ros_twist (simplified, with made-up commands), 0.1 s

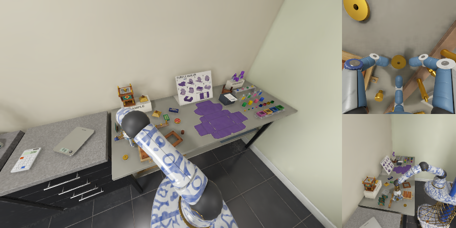R 546 275 19, -1 0 -100, 100 -1 -1, 47, tips 0 -32 133, 27 16 132, -27 16 133. Base. Camera 19 129 759, 68 -19 -70, -27 -96 0

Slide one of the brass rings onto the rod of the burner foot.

twist: {linear: {x: -0.004, y: 0.000, z: -0.047}, angular: {x: 0.00, y: 0.00, z: 0.00}}
gripper: {position: 0.047}
thumb: {thumb_x: 0.000, thumb_y: 0.000, thumb_z: 0.000}
index: {index_x: 0.000, index_y: 0.000, index_z: 0.000}
middle: {middle_x: 0.000, middle_y: 0.000, middle_z: 0.000}
cmd_vel: {linear: {x: 0.000, y: 0.000}, angular: {z: 0.00}}
